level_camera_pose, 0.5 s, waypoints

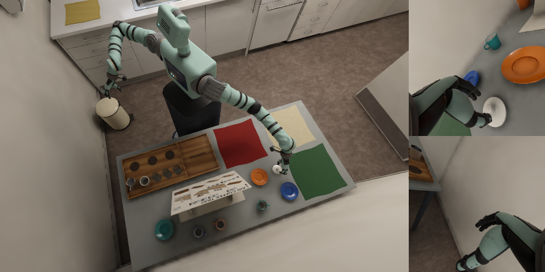R -608 1004 743, 0 100 -1, -75 0 -66, 72, tips 13 -3 105, 18 81 105, 3 82 106. L 459 1167 279, -1 100 0, -18 0 98, 40, tips 13 -13 105, 18 -65 106, 4 -66 106. Base. Camera 2066, -2 92 40, 100 2 0
R348751436500600499425500434072t500500500i500500500m500500500 L615792320499600500482500598040t500500500i500500500m500500500 B500500500

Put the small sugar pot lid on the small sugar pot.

L614800320500600500481500598040m500501500
